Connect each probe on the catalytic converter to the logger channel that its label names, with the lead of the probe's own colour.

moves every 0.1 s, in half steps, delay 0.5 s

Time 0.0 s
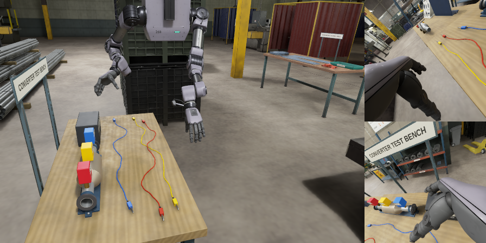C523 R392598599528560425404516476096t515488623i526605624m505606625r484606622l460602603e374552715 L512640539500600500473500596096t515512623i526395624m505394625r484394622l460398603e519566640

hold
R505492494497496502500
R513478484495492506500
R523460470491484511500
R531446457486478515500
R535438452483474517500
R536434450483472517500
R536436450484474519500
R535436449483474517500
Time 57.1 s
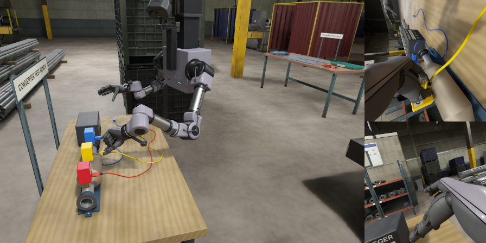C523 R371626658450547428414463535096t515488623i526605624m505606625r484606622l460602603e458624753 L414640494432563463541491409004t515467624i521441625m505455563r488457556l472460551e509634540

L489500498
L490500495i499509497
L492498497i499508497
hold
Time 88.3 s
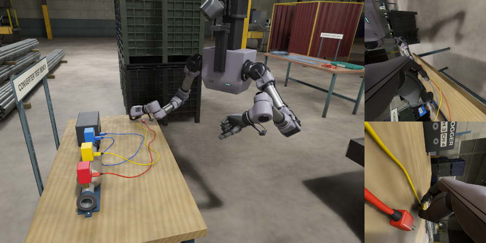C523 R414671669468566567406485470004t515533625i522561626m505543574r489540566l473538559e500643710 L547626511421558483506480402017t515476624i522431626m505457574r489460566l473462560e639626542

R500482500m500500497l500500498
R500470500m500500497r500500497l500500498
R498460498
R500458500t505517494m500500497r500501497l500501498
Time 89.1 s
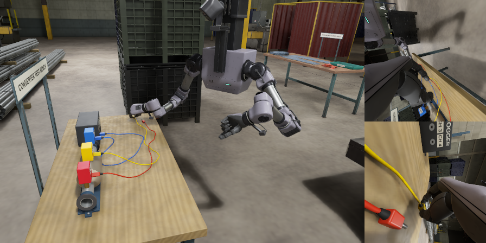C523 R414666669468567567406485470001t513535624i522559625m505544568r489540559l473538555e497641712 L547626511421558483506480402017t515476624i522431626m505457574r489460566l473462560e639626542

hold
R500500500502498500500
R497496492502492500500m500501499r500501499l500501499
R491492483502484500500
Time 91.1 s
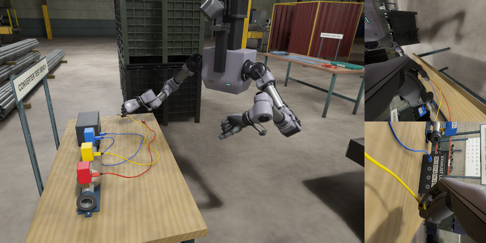C523 R400656644430563532456497410002t514535624i522559625m505545563r488543556l472540551e479622723 L547626511421558483506480402017t515476624i522431626m505457574r489460566l473462560e639626542

R477510464504464496500
R477512462504464498500
R470510468502472498500
R466508473502480498500
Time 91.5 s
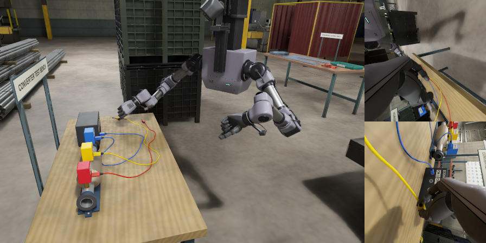C523 R395658635425564514482501402002t515535624i522559625m505545563r488543556l472540551e474619722 L547626511421558483506480402017t515476624i522431626m505457574r489460566l473462560e639626542

R464506479
R469504487500496500500
R482504495
R494502500
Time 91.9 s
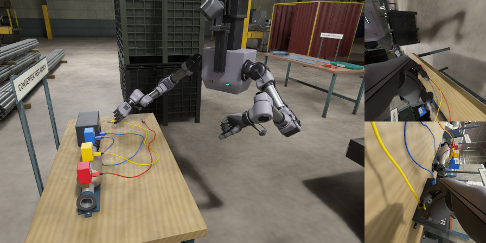C523 R390660627425566498506504400002t515535624i522559625m505545563r488543556l472540551e471622717 L547626511421558483506480402017t515476624i522431626m505457574r489460566l473462560e639626542

hold
hold
hold
R498498500500498500500
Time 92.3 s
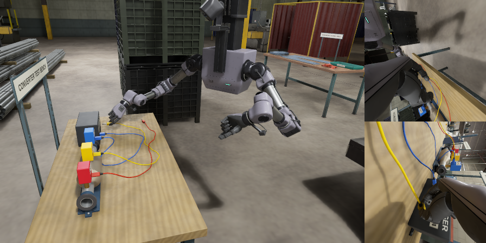C523 R383661624425566494512504401002t515535624i522559625m505545563r488543556l472540551e469625710 L547626511421558483506480402017t515476624i522431626m505457574r489460566l473462560e639626542

R494496498
R490498497500498498500
R488500497
R488500497
R490498497
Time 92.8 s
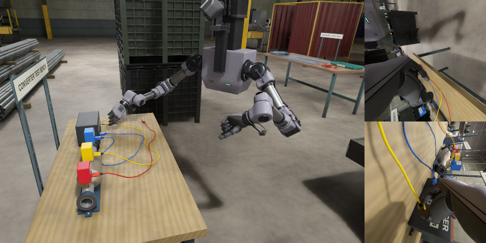C523 R383661624425566494512504401002t515535624i522559625m505545563r488543556l472540551e469625710 L547626511421558483506480402017t515476624i522431626m505457574r489460566l473462560e639626542

R490500497
R488500497
R488500497
R490500497
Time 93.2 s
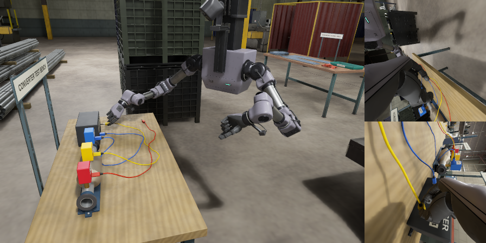C523 R381661623426566493513504401002t515535624i522559625m505545563r488543556l472540551e468625708 L547626511421558483506480402017t515476624i522431626m505457574r489460566l473462560e639626542

R490500497
R488500497
hold
hold
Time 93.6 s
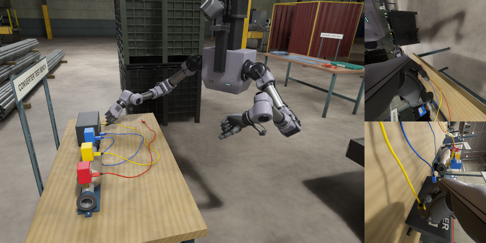C523 R379661622426567493513504401002t515535624i522559625m505545563r488543556l472540551e467626707 L547626511421558483506480402017t515476624i522431626m505457574r489460566l473462560e639626542

hold
R488498497t504525489i498474487l500500501
R478496494t505531485i497469482
R482496495t505532485i497468482
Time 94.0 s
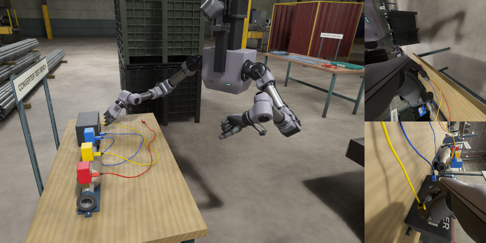C523 R377661622426567493513504401002t515535624i522559625m505545563r488543556l472540551e466627704 L547626511421558483506480402017t515476624i522431626m505457574r489460566l473462560e639626542

R488496497t506532485
Rl500500499
hold
hold
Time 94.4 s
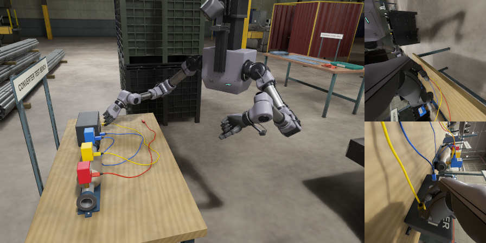C523 R375661621426567493513504401001t514535624i521559625m505545563r488543556l472540551e466627702 L547626511421558483506480402017t515476624i522431626m505457574r489460566l473462560e639626542

R486496497
R480496494
R482496495
R486494497
hold
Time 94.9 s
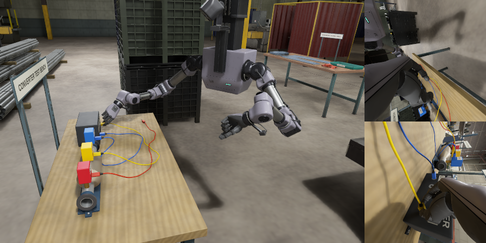C523 R375661621426567493513504401001t514536624i521559625m505545563r488543556l472540551e465627702 L547626511421558483506480402017t515476624i522431626m505457574r489460566l473462560e639626542

hold
R492496497
R498498500
R498498498
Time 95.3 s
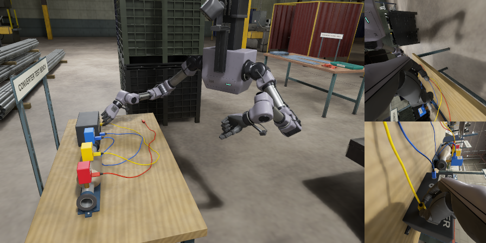C523 R374661621426567493513504401001t514536624i521559625m505545563r488543556l472540550e465627700 L548626511421559483506480402017t515476624i522431626m505457574r489460566l473462560e639626542

R498498498
hold
hold
R500500500t508532485i498468482
R504504500
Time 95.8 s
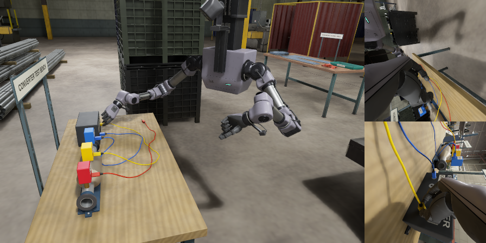C523 R374661621426567493513504401001t514535624i521558625m505545563r488543556l472540550e465628701 L547626511421558483506480402017t515476624i522431626m505457574r489460566l473462560e639626542

hold
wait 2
Rt504517494i498483493
R500502498t501500500i500499500
Rt500499500i500501500
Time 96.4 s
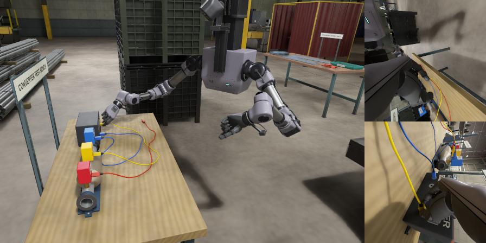C523 R374662621425566493513504401001t514535624i521558625m505545563r488543556l472540550e466628701 L547626511421558483506480402017t515476624i522431626m505457574r489460566l473462560e639626542

hold
Rt501500500i500501500
R502500500i500501500
Rt501496500i501505500m500500501
Rt502490500i501509500m500499505r500498505l500499504
Rt502489499m500499506r500497506l501498506
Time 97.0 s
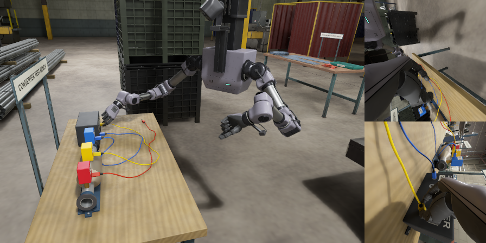C523 R374662621426566493513504401005t513533624i522560625m505545563r488543556l472540550e466628701 L547626511421558483506480402017t515476624i522431626m505457574r489460566l473462560e639626542

Rt501494500i500504500m500500506r500498508l501498506
R500496502t500499500m500500506r500499506l500499505
R508480505m500499505r500500504
R519462508m500499504l500500502
R535458513502508500500
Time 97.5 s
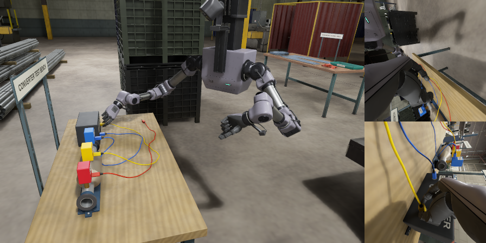C523 R374662621426567493513504401014t514527624i522567625m505545565r488541558l472539552e466628701 L547626511421558483506480402017t515476624i522431626m505457574r489460566l473462560e639626542

R551466516502518498500
R561488519502528498500
R563504521502534498500
R558512523500536498500
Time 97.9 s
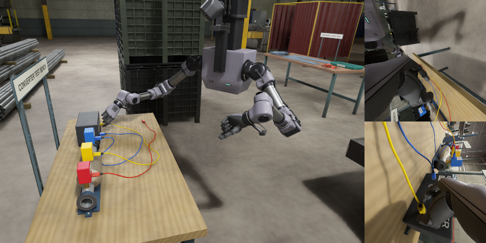C523 R375660621426567493513504401018t515523624i522569625m505544572r489540565l473538558e465626703 L547626511421558483506480402017t515476624i522431626m505457574r489460566l473462560e639626542

R554510524500536500500
R550506524500536502500
R550506526500536502500
R548506526498536502500
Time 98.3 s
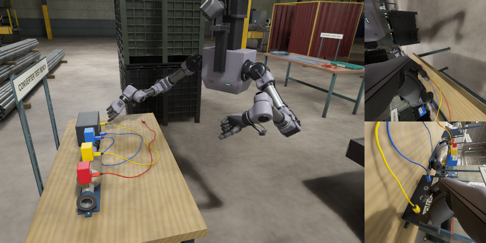C523 R385653625426567503501506400017t515524624i522569625m505544574r489540565l473538559e467622712 L547626511421558483506480402017t515476624i522431626m505457574r489460566l473462560e639626542

R546504526498536504500
R546504528498536504500
R548504528496536504500
R546502528496536506500
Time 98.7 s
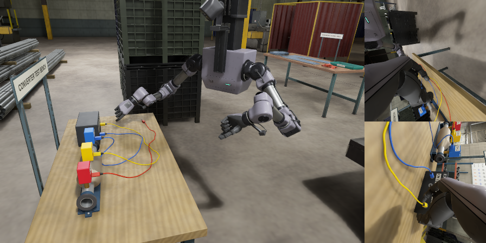C523 R398655632430567525471506404017t515524624i522569625m505544574r489540565l473538559e480634711 L547626511421558483506480402017t515476624i522431626m505457574r489460566l473462560e639626542

R546502530496536506500
R546502530496536506500
R544500530494534506500
R544500530493534507500
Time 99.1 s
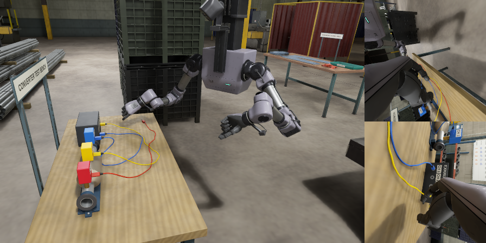C523 R409656638437566541447502415017t515524624i522569625m505544574r489540565l473538559e493644705 L547626511421558483506480402017t515476624i522431626m505457574r489460566l473462560e639626542

R544500532495534508500
R546500532495536508500
R544500530493534507500
R536500523496528506500
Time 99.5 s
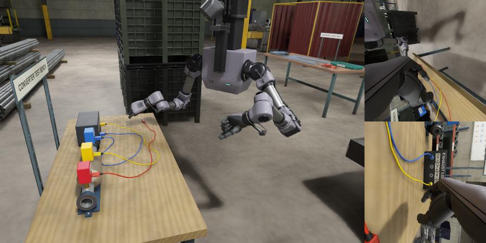C523 R419656645447566554426496433017t515524624i522569625m505544574r489540565l473538559e507650698 L547626511421558483506480402017t515476624i522431626m505457574r489460566l473462560e639626542

R527498516498520504500
R513498509
R504500502500502502500
hold
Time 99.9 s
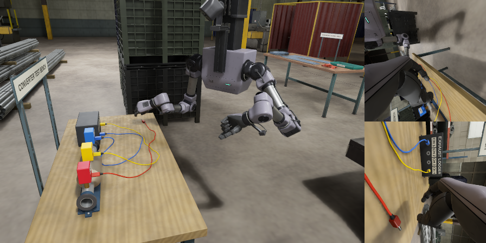C523 R430656652459566562412488454017t515524624i522569625m505544574r489540565l473538559e518653693 L547626511421558483506480402017t515476624i522431626m505457574r489460566l473462560e639626542

hold
R496530506
R493560511498502500500
R495572512
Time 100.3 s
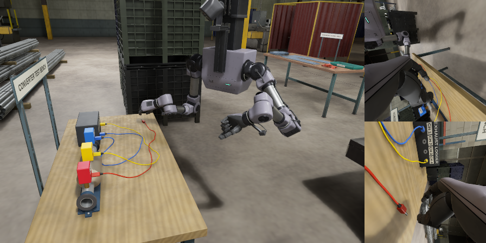C523 R435656656464567565408485465017t515524624i522569625m505544574r489540565l473538559e522654691 L547626511421558483506480402017t515476624i522431626m505457574r489460566l473462560e639626542

R498566506
R498540502
R500516500
hold
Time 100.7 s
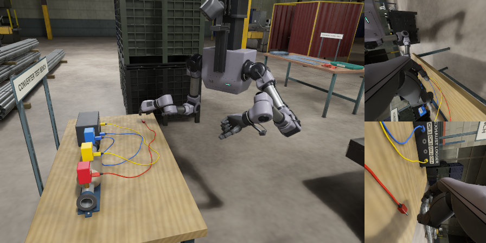C523 R434660656464567565408485465017t515524624i522569625m505544574r489540565l473538559e522653694 L547626511421558483506480402017t515476624i522431626m505457574r489460566l473462560e639626542

R500500500
Rt501501500i500499500
Rt501504500i500496500
hold
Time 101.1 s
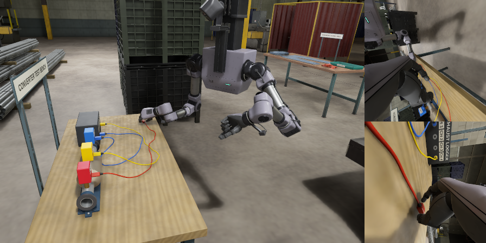C523 R434671658465567565407485466017t515524624i522569625m505544574r489540565l473538559e524652696 L547626511421558483506480402017t515476624i522431626m505457574r489460566l473462560e639626542

Rt501504500i500496500
Rt500504500i500496500
Ri500496500
Rt500503500i500496500
Rt500503500i500496500
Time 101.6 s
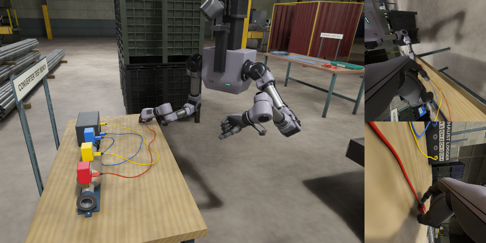C523 R434672658465567565407485466014t515525624i522567625m505544574r489540565l473538559e524652696 L547626511421558483506480402017t515476624i522431626m505457574r489460566l473462560e639626542

Rt500503500i500496500
Rt500504500i500495500
Rt500503499i500497499
Rt501509497i499490496m500500498r500500498l500500499
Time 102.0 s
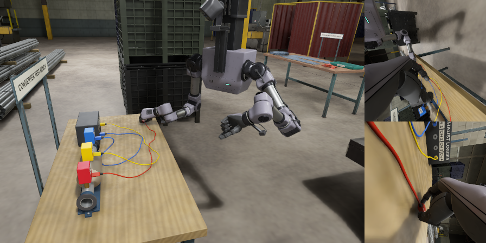C523 R434672658465567565407484466008t515530624i522562625m505544574r489540565l473538559e524652696 L547626511421558483506480402017t515476624i522431626m505457574r489460566l473462560e639626542

Rt502516495i499484493m500500497r500500497l500500497
Rt502517494i498483493m500500497
R500498500t503518494m500500497r500500497
R500490500m500500497r500500497l500500498
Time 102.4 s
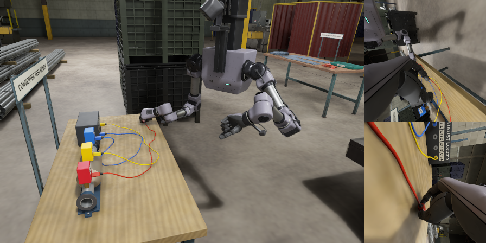C523 R434672658465567565407484466004t515532625i521559626m505544574r489540565l473538559e524652696 L547626511421558483506480402017t515476624i522431626m505457574r489460566l473462560e639626542

R500482500i499483493m500500497l500500498
R500470500m500500497r500500497l500500498
R500462500m500500497l500501498
R498458500
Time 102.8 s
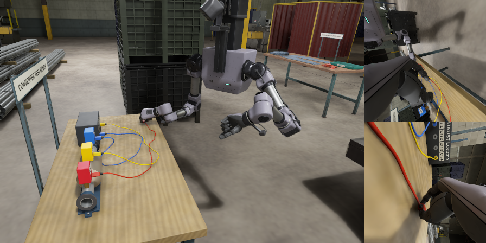C523 R434672658465567565407484466002t513533624i521557625m505544571r489540563l473538556e524652696 L547626511421558483506480402017t515476624i522431626m505457574r489460566l473462560e639626542

R500462500t505517495m500500497r500501498l500501498
R500478500
hold
R500498500t505517494m500501498r500501499l500501499
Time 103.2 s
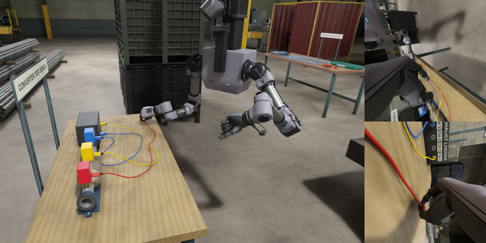C523 R434667658465567565407484466002t513533624i521557625m505544567r489540559l473538554e523652696 L547626511421558483506480402017t515476624i522431626m505457574r489460566l473462560e639626542

hold
R498500498500498500500
R493498489500492500500r500501499
R488492479500486500500
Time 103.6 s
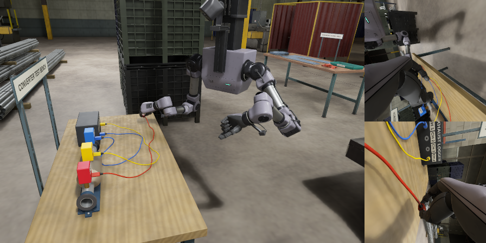C523 R434660658465567565407484466002t514534624i521558625m505544564r488541557l473539552e521652695 L547626511421558483506480402017t515476624i522431626m505457574r489460566l473462560e639626542

R479488464500476500500
R472486454498468500500
R470486451498466500500
R468488451498464500500
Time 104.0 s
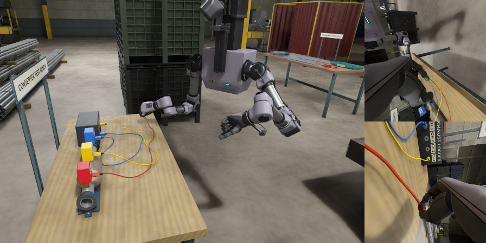C523 R433660657464567565408485465002t514534624i521558625m505545562r488542556l472540551e520652695 L547626511421558483506480402017t515476624i522431626m505457574r489460566l473462560e639626542

R468490451498464500500
R468492453498464500500
R468496451498464500500
R468498451498466500500
